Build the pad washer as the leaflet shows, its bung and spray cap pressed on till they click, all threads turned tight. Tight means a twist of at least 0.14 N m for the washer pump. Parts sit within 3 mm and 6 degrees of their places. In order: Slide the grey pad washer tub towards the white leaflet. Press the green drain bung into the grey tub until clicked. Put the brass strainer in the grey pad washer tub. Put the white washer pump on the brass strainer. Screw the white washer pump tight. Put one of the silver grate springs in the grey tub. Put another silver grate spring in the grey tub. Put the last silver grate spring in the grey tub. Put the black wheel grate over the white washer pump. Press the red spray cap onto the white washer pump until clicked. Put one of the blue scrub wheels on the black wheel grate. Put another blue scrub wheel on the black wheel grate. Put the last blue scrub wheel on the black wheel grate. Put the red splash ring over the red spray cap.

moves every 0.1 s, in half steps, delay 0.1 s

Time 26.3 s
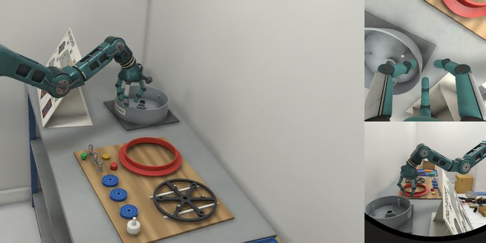C528 R476704655500600500408500460044t500470652i526515652m473515652e417664603

R527526512500512500500
R521530511500510500500
R512534505500506500500
R504538502
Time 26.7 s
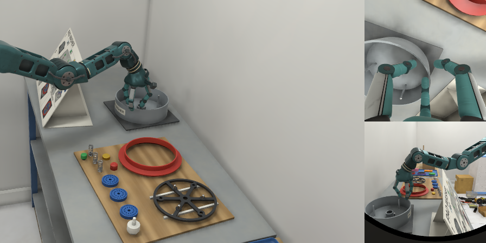C528 R481710658500600500405500469044t500470652i526515652m473515652e419658605

R500530496
R497516490
R495506486
R495502484
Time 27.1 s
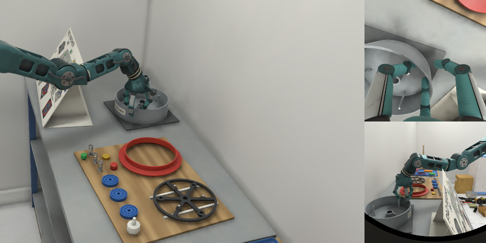C528 R481715656500600500405500469044t500470652i526515652m473515652e418661603

R495500480
R492500474
R490502467m501499500
R488502461
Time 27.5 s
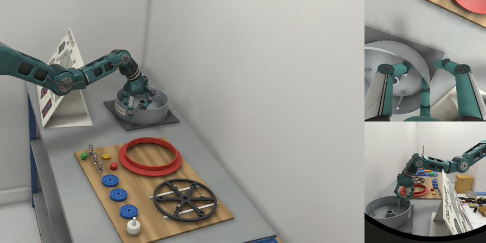C528 R481715656501600502405501469046t500468653i526515652m473516652e417666601

R485502453t500503499m502499500
R485502449
R485502443
R485502439t500504499m503498500
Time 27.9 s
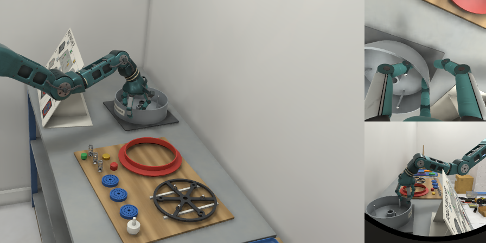C528 R480715654501600503405502469046t500468653i526515652m472516653e416669599

R484502435
R484502435t500504499m504498499
R484502437t500504499m505497499
R486502439m505497498
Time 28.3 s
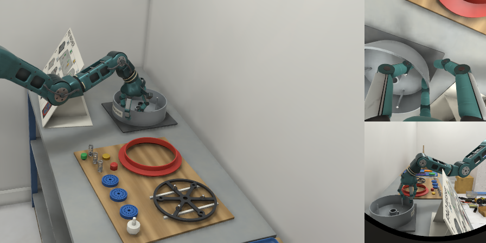C528 R478715649501600503405502469046t500469653i526515652m472516653e414673596

R486502439m506497498
R486502439t500504498
R486502437m507496498
R486502437
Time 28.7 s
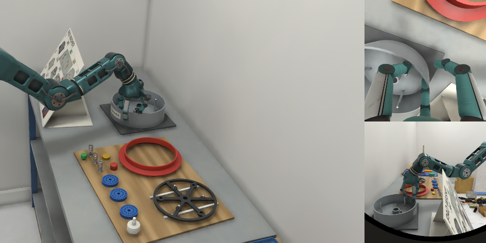C528 R477715645501600503405502469046t500469653i526515652m471516653e413676593

R486502437t500505499
R486502437m508496497
R486502437
R486502437t500505498m508495497
